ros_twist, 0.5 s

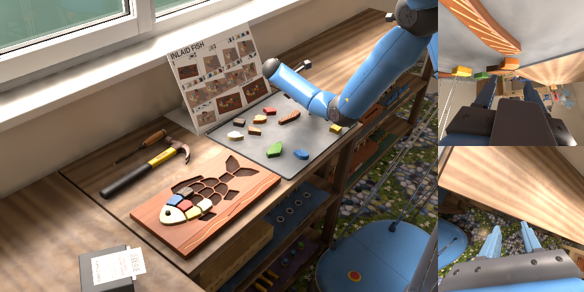R 442 -292 200, 47 -10 -88, 64 -65 42, 42. L 503 54 71, -19 -73 -66, 87 -44 23, 58. Base. Camera -441 1143 876, 66 -47 -59, -58 -82 1

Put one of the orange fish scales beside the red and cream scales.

right_twist: {linear: {x: 0.000, y: 0.000, z: 0.000}, angular: {x: 0.00, y: 0.00, z: 0.00}}
right_gripper: {position: 0.042}
left_twist: {linear: {x: -0.010, y: -0.023, z: -0.038}, angular: {x: -0.08, y: 0.50, z: 0.40}}
left_gripper: {position: 0.058}
cmd_vel: {linear: {x: 0.000, y: 0.000}, angular: {z: 0.000}}
